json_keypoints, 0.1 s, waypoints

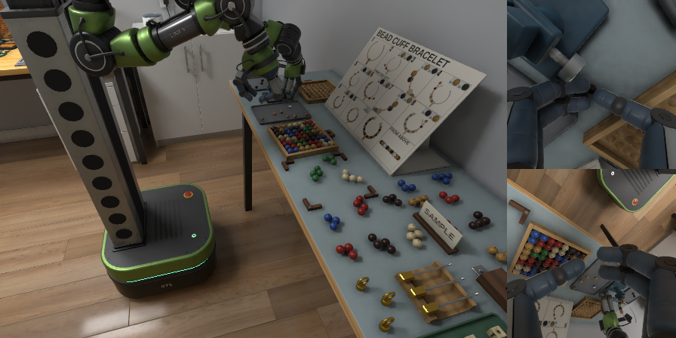R 384 -307 962, 0 26 -96, -71 68 19, 13, tips 0 -16 129, 12 14 130, -12 14 130. L 607 -8 803, -5 -3 -100, 78 62 -6, 2, tips 0 10 129, 12 -10 131, -12 -8 130. Base. Camera 190 -990 1308, 20 75 -63, 97 -26 0
{"right": {"points": [383.9, -338.3, 1077.5, 395.4, -317.9, 958.7, 372.4, -295.6, 964.8], "thumb": [0.0, -15.5, 129.2], "index": [11.5, 14.2, 130.4], "middle": [-11.5, 14.2, 130.4]}, "left": {"points": [612.5, -4.1, 922.8, 615.4, -1.2, 802.4, 597.9, -15.1, 803.7], "thumb": [0.0, 10.4, 129.4], "index": [11.5, -10.4, 131.4], "middle": [-11.5, -7.7, 130.1]}, "base": [0.0, 0.0, 0.000]}

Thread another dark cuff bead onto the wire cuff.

{"right": {"points": [383.6, -337.6, 1077.8, 395.0, -317.7, 958.9, 372.4, -295.7, 964.7], "thumb": [0.0, -15.8, 129.3], "index": [11.5, 14.4, 130.2], "middle": [-11.5, 14.4, 130.2]}, "left": {"points": [612.3, -4.9, 927.5, 616.1, -2.3, 807.2, 599.6, -15.1, 808.2], "thumb": [0.0, 9.4, 129.5], "index": [11.5, -8.8, 130.9], "middle": [-11.5, -7.6, 129.9]}, "base": [1.1, 0.2, 0.000]}
